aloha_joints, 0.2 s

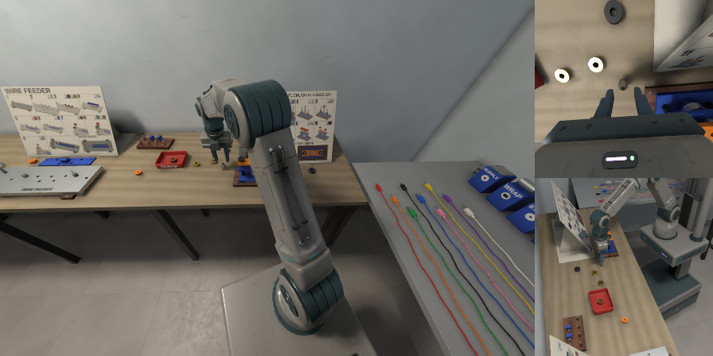R joints -11 30 1 86 -1 64 31, 601 113 62, 0 0 -100, -31 -95 0, 36. Torso joints 344. Camera -1 124 555, 64 -23 -73, -33 -94 0
[-0.189, 0.522, 0.024, 1.502, -0.014, 1.122, 0.535, 0.33, 0.344]

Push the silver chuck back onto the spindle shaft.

[-0.190, 0.529, 0.023, 1.509, -0.014, 1.108, 0.535, 0.33, 0.344]
